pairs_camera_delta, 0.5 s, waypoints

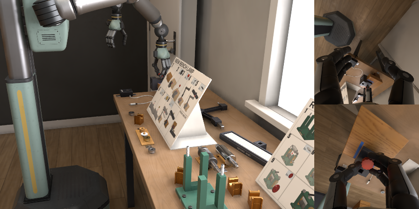R 22 -174 1700, -1 94 35, 75 23 -62, 26, tips 0 -20 144, 23 12 145, 0 23 147, -23 12 145. L -240 -369 1859, 0 94 34, 71 -24 66, 75, tips 0 48 145, 23 -45 147, 0 -45 147, -23 -45 147. Base. Camera 557, 0 -94 -35

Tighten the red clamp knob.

R: position x=+4 y=+0 z=+0 rotation rx=-0.1 ry=+62.3 rz=+23.1 grip=-15 thumb thumb_x=+0 thumb_y=+11 thumb_z=-3 index index_x=+0 index_y=+0 index_z=+0 middle middle_x=+0 middle_y=-12 middle_z=-3 ring ring_x=+0 ring_y=+0 ring_z=+0 | L: position x=+1 y=+0 z=+0 grip=+1 thumb thumb_x=+0 thumb_y=+0 thumb_z=+0 index index_x=+0 index_y=+0 index_z=+0 middle middle_x=+0 middle_y=-1 middle_z=+0 ring ring_x=+0 ring_y=+0 ring_z=+0 | base forward=+0 left=+0 turn_left=+0.0
